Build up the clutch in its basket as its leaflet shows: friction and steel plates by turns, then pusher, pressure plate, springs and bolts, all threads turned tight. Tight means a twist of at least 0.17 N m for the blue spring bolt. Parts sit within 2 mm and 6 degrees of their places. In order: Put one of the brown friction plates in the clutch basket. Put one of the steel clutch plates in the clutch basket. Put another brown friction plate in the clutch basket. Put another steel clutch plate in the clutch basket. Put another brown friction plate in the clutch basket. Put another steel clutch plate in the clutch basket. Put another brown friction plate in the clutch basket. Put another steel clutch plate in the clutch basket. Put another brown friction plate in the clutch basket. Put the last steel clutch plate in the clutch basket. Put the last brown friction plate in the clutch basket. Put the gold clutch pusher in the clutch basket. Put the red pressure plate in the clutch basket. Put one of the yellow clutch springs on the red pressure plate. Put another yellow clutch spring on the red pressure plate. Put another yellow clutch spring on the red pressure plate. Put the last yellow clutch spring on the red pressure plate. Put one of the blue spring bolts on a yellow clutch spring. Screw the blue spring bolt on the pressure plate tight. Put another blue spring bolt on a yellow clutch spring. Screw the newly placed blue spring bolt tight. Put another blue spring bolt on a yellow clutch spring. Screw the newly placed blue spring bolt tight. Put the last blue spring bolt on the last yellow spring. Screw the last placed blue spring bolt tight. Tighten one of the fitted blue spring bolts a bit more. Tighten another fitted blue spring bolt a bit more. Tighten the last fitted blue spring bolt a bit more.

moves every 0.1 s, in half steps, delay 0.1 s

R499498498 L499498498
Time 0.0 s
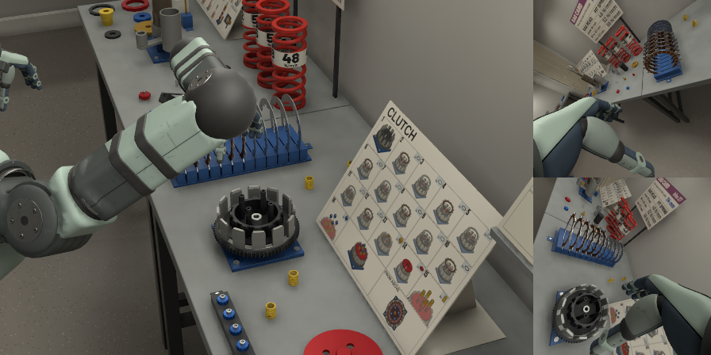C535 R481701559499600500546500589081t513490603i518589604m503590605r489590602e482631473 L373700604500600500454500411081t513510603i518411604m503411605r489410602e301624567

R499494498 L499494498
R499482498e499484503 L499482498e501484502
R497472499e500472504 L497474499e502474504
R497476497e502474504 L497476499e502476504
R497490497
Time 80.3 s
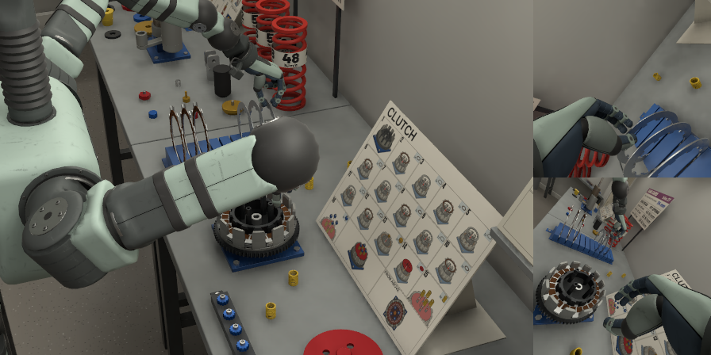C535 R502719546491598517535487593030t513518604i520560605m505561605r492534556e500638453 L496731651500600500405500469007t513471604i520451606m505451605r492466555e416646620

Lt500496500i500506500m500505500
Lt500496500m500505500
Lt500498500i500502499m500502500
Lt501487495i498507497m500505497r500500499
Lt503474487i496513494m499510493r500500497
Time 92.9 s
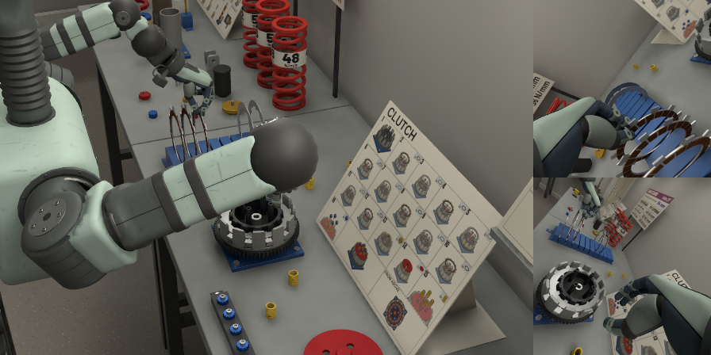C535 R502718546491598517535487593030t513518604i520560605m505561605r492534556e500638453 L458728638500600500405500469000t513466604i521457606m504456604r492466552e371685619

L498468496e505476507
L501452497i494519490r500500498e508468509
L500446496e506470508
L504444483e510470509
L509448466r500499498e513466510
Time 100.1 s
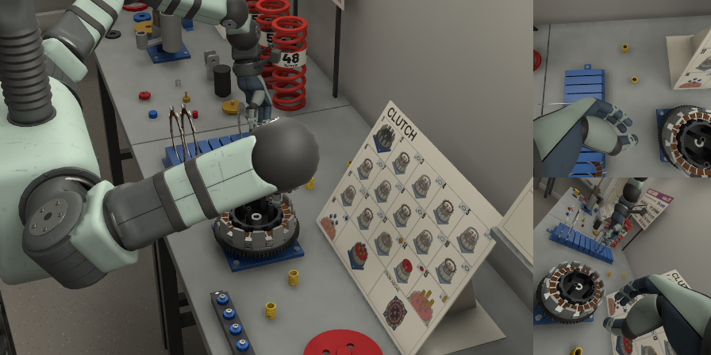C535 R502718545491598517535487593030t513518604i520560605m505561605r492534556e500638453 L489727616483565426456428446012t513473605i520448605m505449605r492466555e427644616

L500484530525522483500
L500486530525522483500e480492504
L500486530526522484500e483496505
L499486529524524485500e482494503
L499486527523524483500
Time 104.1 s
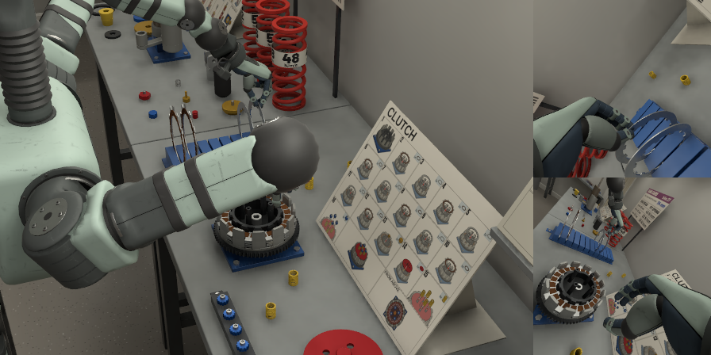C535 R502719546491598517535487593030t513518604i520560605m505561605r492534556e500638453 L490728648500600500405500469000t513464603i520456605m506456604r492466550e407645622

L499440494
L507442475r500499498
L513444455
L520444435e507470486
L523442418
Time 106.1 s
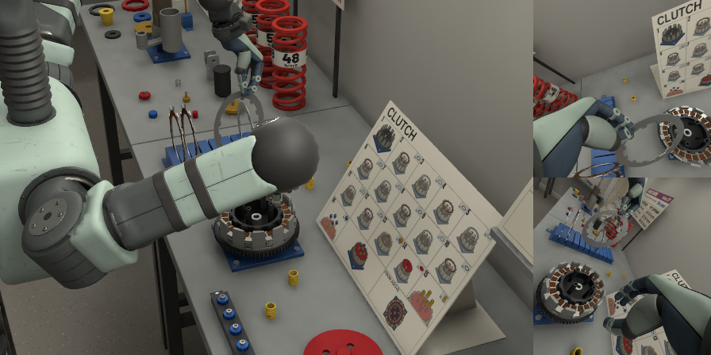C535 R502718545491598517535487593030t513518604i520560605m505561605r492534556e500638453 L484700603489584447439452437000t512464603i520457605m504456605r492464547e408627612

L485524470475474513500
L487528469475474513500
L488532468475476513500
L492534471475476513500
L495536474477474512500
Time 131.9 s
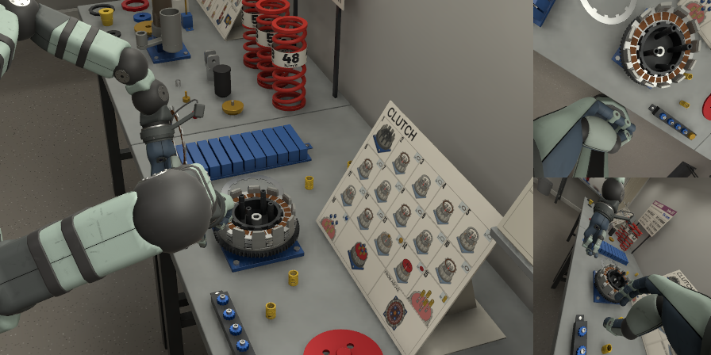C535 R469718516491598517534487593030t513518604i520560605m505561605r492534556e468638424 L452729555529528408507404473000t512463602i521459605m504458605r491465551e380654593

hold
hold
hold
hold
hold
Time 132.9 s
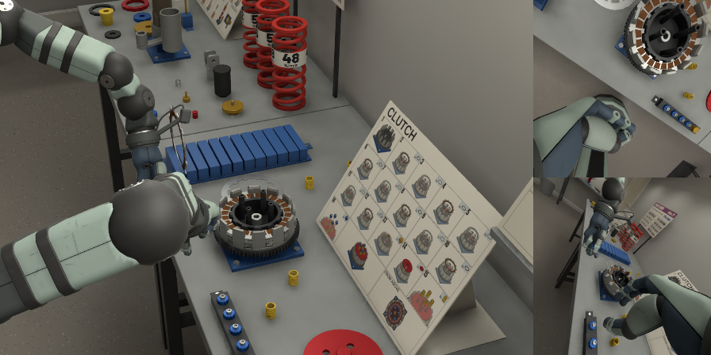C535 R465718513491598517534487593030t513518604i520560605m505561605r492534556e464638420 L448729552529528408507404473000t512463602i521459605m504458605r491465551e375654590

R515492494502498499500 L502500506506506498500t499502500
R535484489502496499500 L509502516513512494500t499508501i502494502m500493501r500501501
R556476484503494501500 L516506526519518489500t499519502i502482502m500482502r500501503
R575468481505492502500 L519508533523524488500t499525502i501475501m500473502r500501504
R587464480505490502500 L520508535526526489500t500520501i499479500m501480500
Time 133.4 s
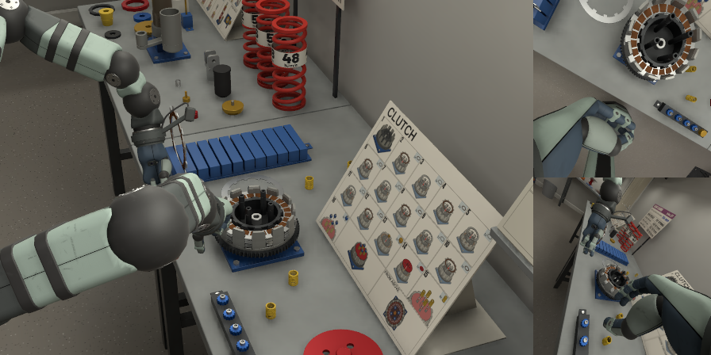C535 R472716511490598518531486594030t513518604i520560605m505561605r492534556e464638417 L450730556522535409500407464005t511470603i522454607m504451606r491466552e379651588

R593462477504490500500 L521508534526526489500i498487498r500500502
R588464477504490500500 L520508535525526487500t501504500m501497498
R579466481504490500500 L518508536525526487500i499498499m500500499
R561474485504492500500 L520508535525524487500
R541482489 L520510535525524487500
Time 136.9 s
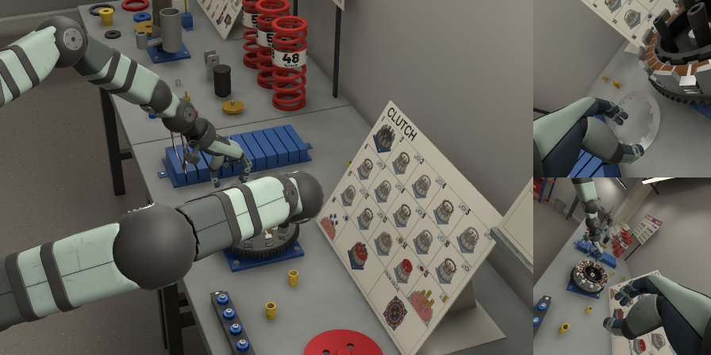C535 R503703505487597523519480596030t513518604i520560605m505561605r492534556e466641414 L475756608500600500406500466044t513489604i520432605m506432606r491466555e403659579

L492538497
L495530498
L491520495
L481508491
L468508487
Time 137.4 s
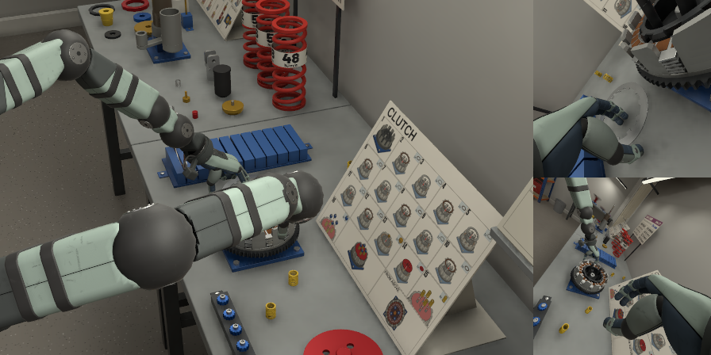C535 R503703505487597523519480596030t513518604i520560605m505561605r492534556e466641414 L473764608501600501406501466043t512487604i520432605m506432606r491466555e404666579

L464508487t500503501e480496513
L462508488t500505501m499501500
L462508488t500507501
L462508488t500508500m499503499
L460508489499498503500t500508500
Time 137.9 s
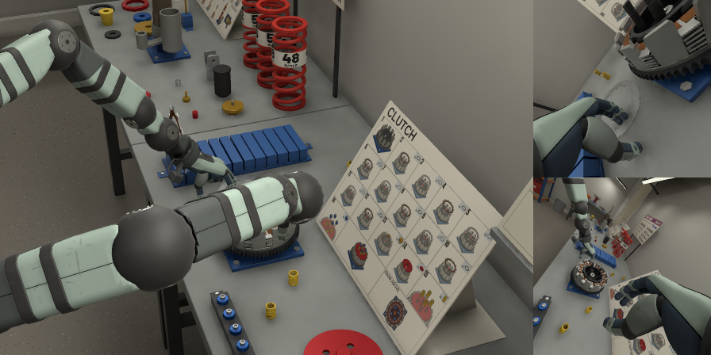C535 R503703505487597523519480596030t513518604i520560605m505561605r492534556e465642414 L466764605501600501406501466041t513485604i520432605m505431606r491466555e399662582

L460508487t500509500
L461508486
L462508488t500508500m501501500
L462508488t500508500
L460508489
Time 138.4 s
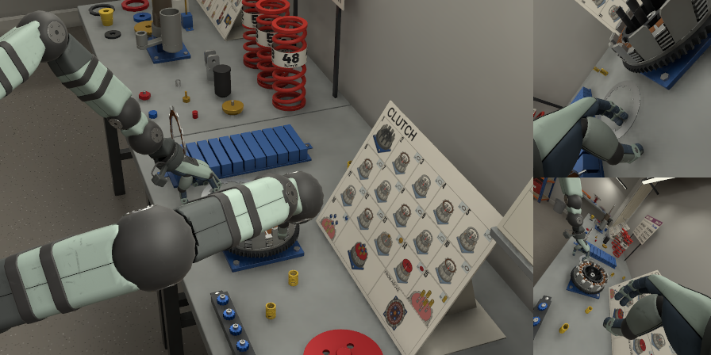C535 R503703505487597523519480596030t513518604i520560605m505561605r492534556e465642414 L458764602501600500406501466043t513488604i520432605m505432605r491466555e394659584

L461508486t499507501
L461508486m500502501
L460508487
L460508487
L460510489
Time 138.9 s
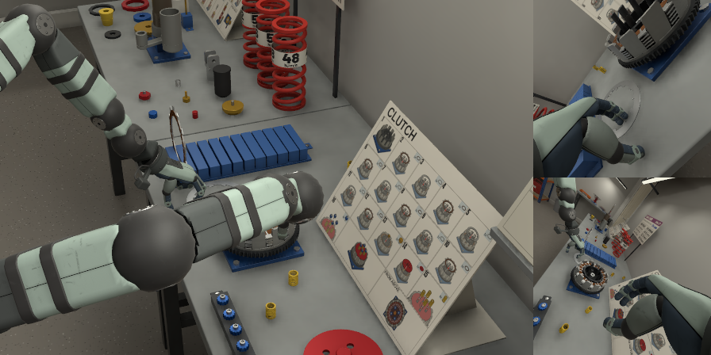C535 R503703505487597523519480596030t513518604i520560605m505561605r492534556e465642414 L449764599501600500406501466046t512491605i520432605m506432606r491466555e389656586

L462510488
L460510487t500504500
L460510487
L460510487t500501499m499501500
L460508487t500496499m499503500e475502508
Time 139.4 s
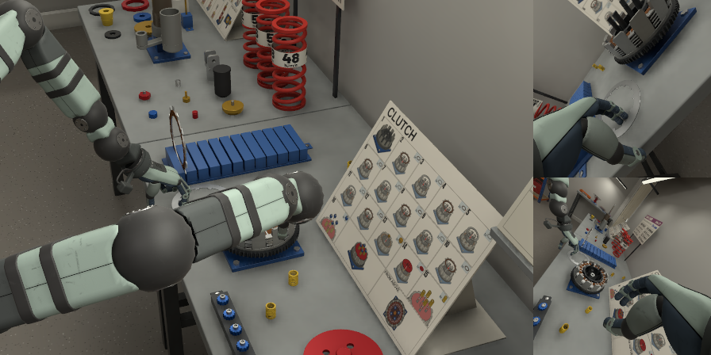C535 R503703505487597523519480596030t513518604i520560605m505561605r492534556e465642414 L442764596501600500406502466050t512494605i520432605m506431605r491466555e383655588

L460508487
L462508488t500496500m500504500
L462508488
L462508488500498504500m500504500
L462508488i499502500
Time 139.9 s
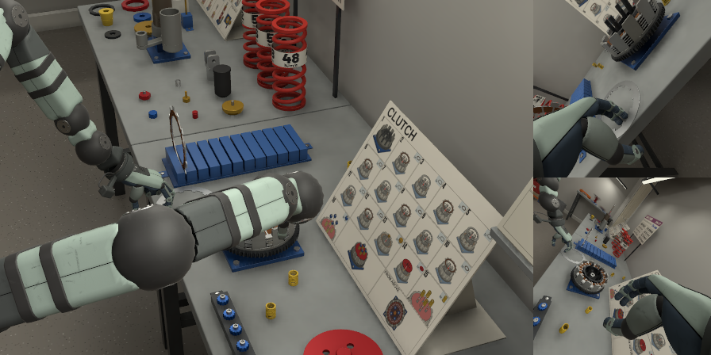C535 R503703505487597523519480596030t513518604i520560605m505561605r492534556e466641414 L433764593502600501406502466045t512489604i520431605m505432605r491466555e376655589

L469508489
L480508494i499504500m500503501
hold
Li500505500
hold
L487508495
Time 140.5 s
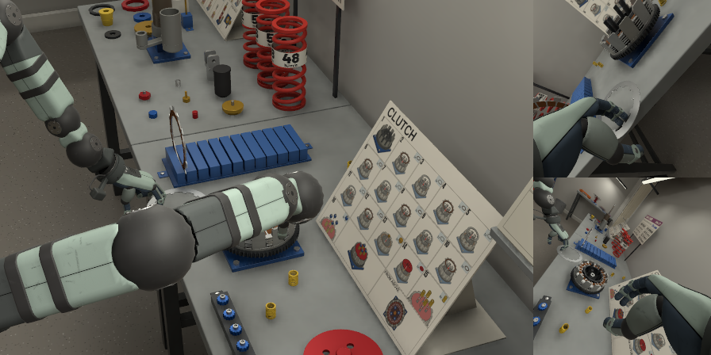C535 R503703505487597523519480596030t513518604i520560605m505561605r492534556e466641414 L430764591502600501406502465044t512489605i519432605m505433605r491466555e373654590

L480506494m501502501
L480492494
L488472497i500499500
L497462499496498500500t500497500i500504500m500499500
L497466499493492499500t500493500i500505500m499498499e481478497
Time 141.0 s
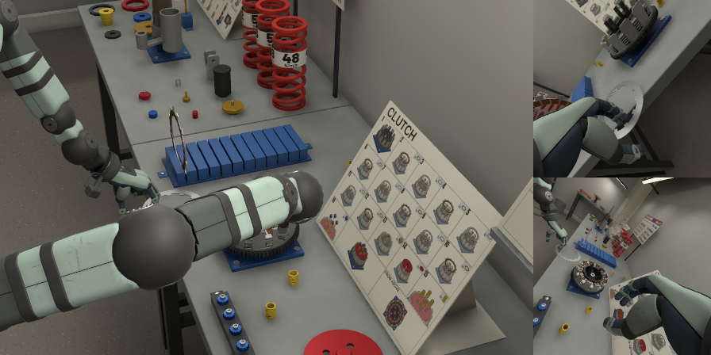C535 R503704505487597522519480596030t513518604i520560605m505561605r492534556e466642414 L427762591500600501406501465042t512489605i520435605m506435606r491466555e371651590

L496476500488486497500t500490500i500505500
L496488500482478493500t500495500i500505500
L494496502479474492500t500496500i500504500
L494498502477472492500t500497500i500502500m500502500
L494496501477472492500t501486496i499507498m500509498r500500498
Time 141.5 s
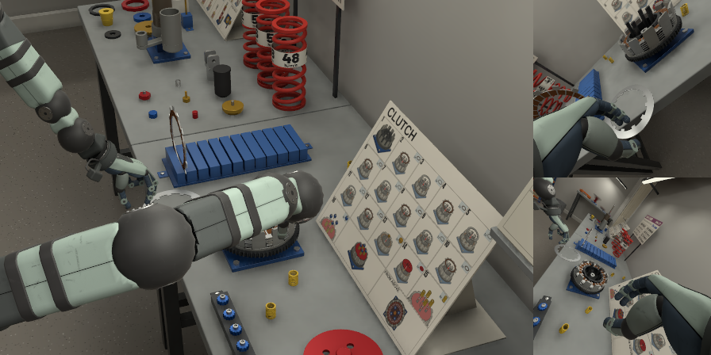C535 R503703505487597523519480596030t513518604i520560605m505561605r492534556e466641414 L427757591506599487413499451031t512481605i520442605m505433605r491466555e365649590

L494496501476472491500t500499500i500501500m500503500r501500500
L492496501476472491500t500501500m500504500r500500501
L492496501478472490500m500503501r500500501
L493498499477472492500
L493498499477472492500m500504500
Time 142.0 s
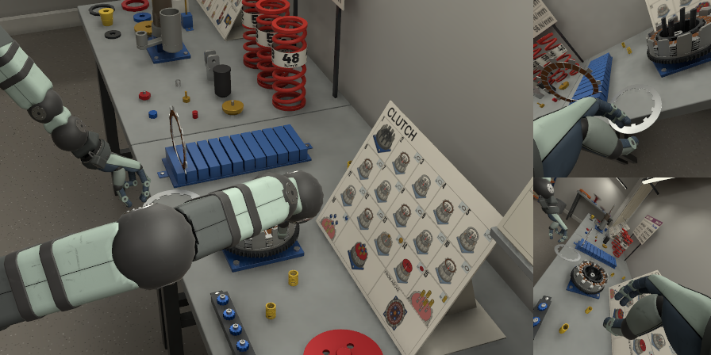C535 R503703505487597523519480596030t513518604i520560605m505561605r492534556e466641414 L426756591521593468429492430023t513477604i519444605m505439605r492466555e358652590

L491498500478472490500t501491498i500505499m500503499r500500499
L490498498476472491500t500501500i501500500m500502500r500501500
L490498498477472492500i500499500r500500501
L491498500479472492500r500500501
L493500499476472491500t500502501i500499500e498504501
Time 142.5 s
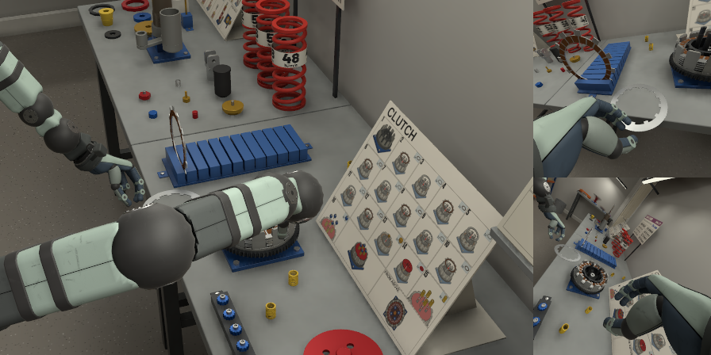C535 R503703505487597522519480596030t513518604i520560605m505561605r492534556e466641414 L425756591538582456449479416019t513476604i520445605m505443605r492467555e353654590

L492500497476472491500
L490498498477472492500
L490498498476472491500
L492500497478472490500e507502501
L492498497479472492500
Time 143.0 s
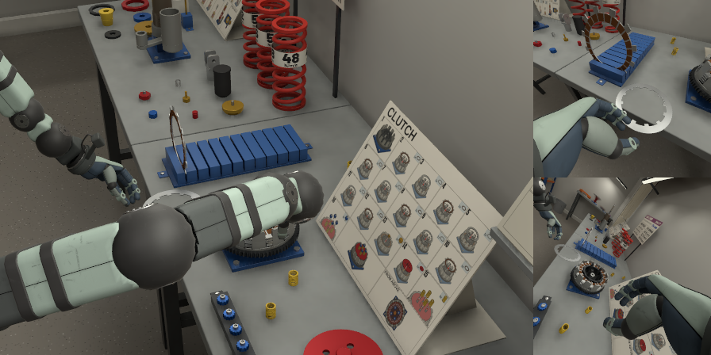C535 R503703505487597522519480596030t513518604i520560605m505561605r492534556e466641414 L424755591557567452471462412022t513478605i520444605m505443605r492466556e351655590

L492498497477472492500
L492498497476472491500
L492500497476472491500
L492498497478472490500e501506502
L491498495479472492500
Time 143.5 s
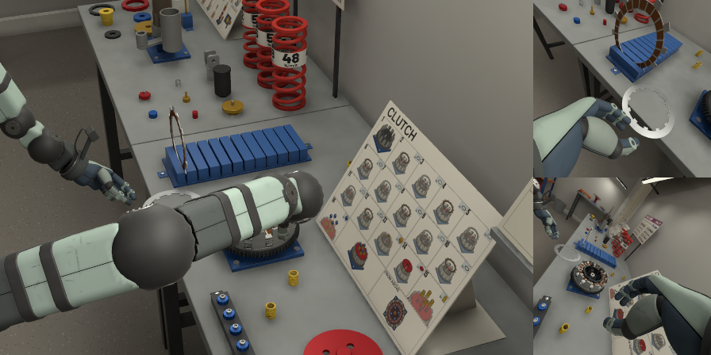C535 R503703505487597522519480596030t513518604i520560605m505561605r492534556e466641414 L423755591574551457490444418022t513478605i520444605m505443605r492466556e351656590

L493500494477474492500
L494500496476472491500
L492498497476472491500
L491498495476472491500
L493498494478472490500
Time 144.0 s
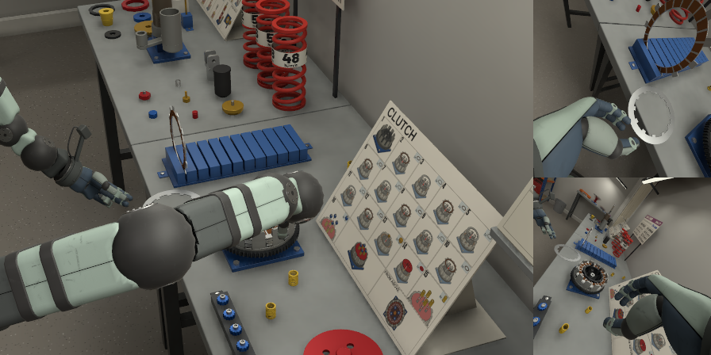C535 R503704505487597522519480596030t513518604i520560605m505561605r492534556e466641414 L421755591588536469506427432022t513478605i520444605m505443605r492466556e350658591

L493500494479472492500
L493498494477472492500
L493498494476472491500e505502502
L493498494476472491500e507506501
L495498493477474492500
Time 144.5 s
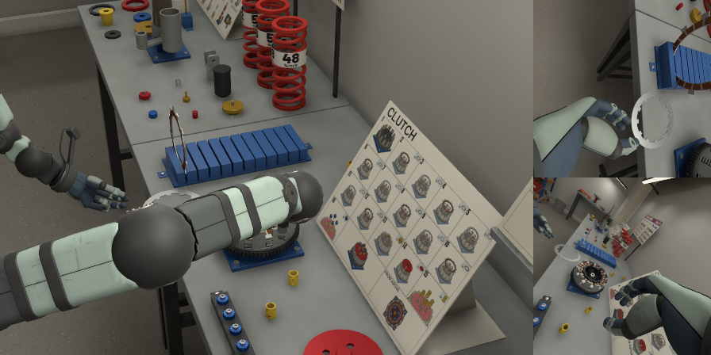C535 R503703505487597522519480596030t513518604i520560605m505561605r492534556e466641414 L420754590597523488515413453022t513478605i520444605m505443605r492466556e349660591

L495498493479472492500
L493498494478472490500
L493498494476472491500
L496496495477472492500
L496496495477472492500
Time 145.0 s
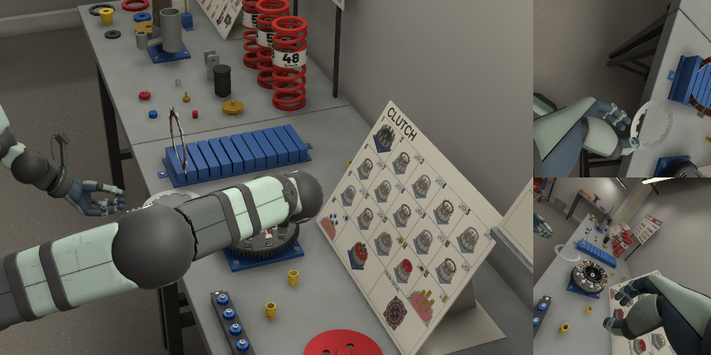C535 R503703505487597522519480596030t513518604i520560605m505561605r492534556e466641415 L419754590598515510517404478022t513478605i520444605m505443605r492466556e347662591

L495498493479474492500
L495498493481476491500
L496498495484480494500
L498498496489488496500
L498498496495494498500
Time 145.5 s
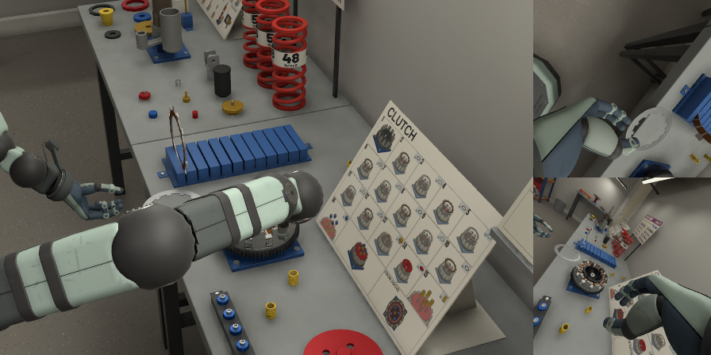C535 R503703505487597522519480596030t513518604i520560605m505561605r492534556e466641415 L418754590594512531512401501022t513478605i520444605m505443605r492466556e346663591

hold
hold
hold
L501516497
L507536495
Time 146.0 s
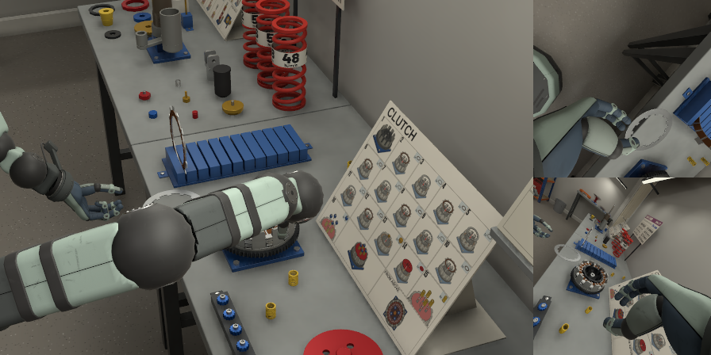C535 R503703505487597522519480596030t513518604i520560605m505561605r492534556e466641415 L418754590594512533511401504022t513478605i520444605m505443605r492466556e346663591

L517552495
L527558497
L537538504
L541514509e483558481
L537502510e488546483
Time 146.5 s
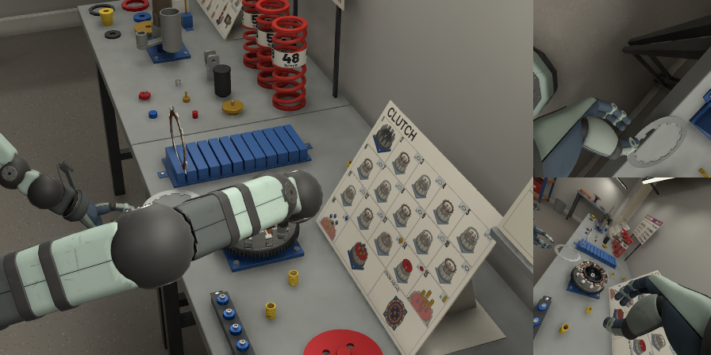C535 R503703505487597522519480596030t513518604i520560605m505561605r492534556e466641415 L425766590594511533511401503022t513478605i520444605m505443605r492466556e337684587

L527498508e492536486
L515496504e497520493
hold
hold
Lt500497500i500501500m500501500
Lt500494500i500505500m500504500
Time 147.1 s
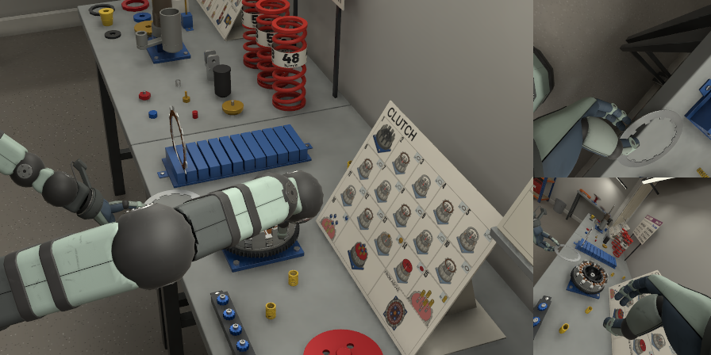C535 R503703505487597522519480596030t513518604i520560605m505561605r492534556e466641415 L431766592594512533511401504022t513478605i520444605m505443605r492466556e335692584

Lm500504500
Lt500495500i500505500m500505500
Lt500495500i500505500m500505500
Lt500495500i500505500m500505500
Lt500495500i500505500m500505500
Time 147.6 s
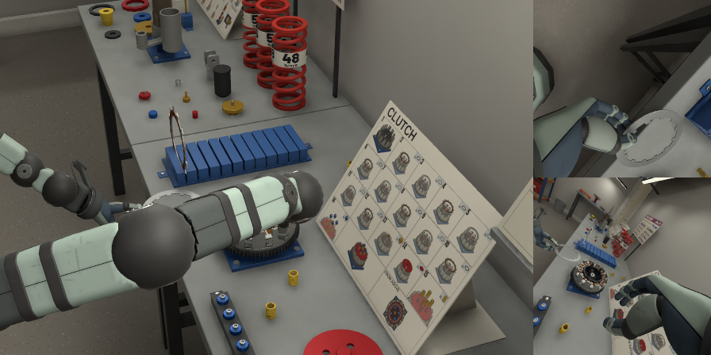C535 R503703505487597522519480596030t513518604i520560605m505561605r492534556e466641415 L430766592594512533511401504007t513470605i520451605m505450605r492466556e335692584

Lt500495500i500505500m500505500
Lt500495500i500505500m500505500
Lt500498499m500503500
Lt501486494i498507497m500505497r500500498
Lt503473486i496512494m499511493
